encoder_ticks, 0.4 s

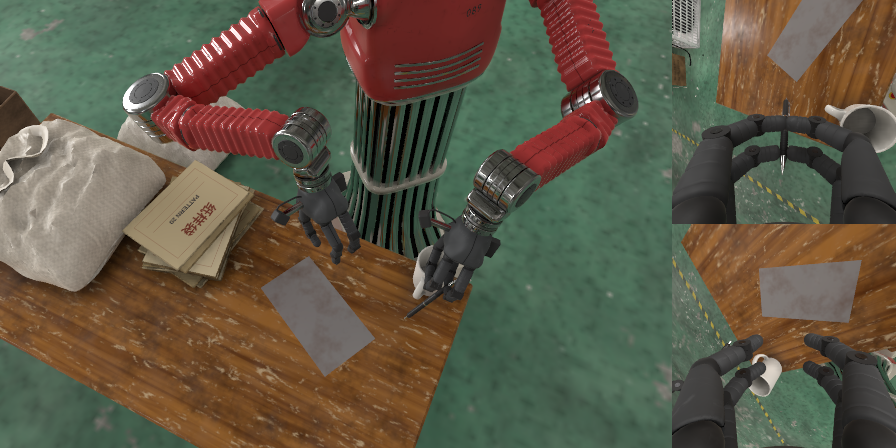R joints 22 73 -11 134 -106 90 27, 410 -349 201, 33 9 -94, -89 -30 -34, 45, tips 18 -31 147, 18 30 147, -18 31 147, -18 -30 147. L joints 76 -5 -69 72 -117 78 -145, 552 -207 201, 21 -42 -88, -77 49 -42, 0, tips 18 8 130, 18 -5 130, -18 -11 130, -18 11 130. Torso joints 454. Camera 818 -486 1015, -47 17 -86, 34 94 -1
2300,2878,1921,3568,840,3076,2358,45,18,-31,147,18,30,147,-18,31,147,-18,-30,147,2916,1991,1268,2870,718,2933,399,0,18,8,130,18,-5,130,-18,-11,130,-18,11,130,454

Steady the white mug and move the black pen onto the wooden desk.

2298,2879,1922,3566,842,3075,2355,45,18,-31,147,18,31,147,-18,31,147,-18,-31,147,2870,1941,1290,2755,689,2829,500,0,18,7,129,18,-3,129,-18,-8,129,-18,8,129,454
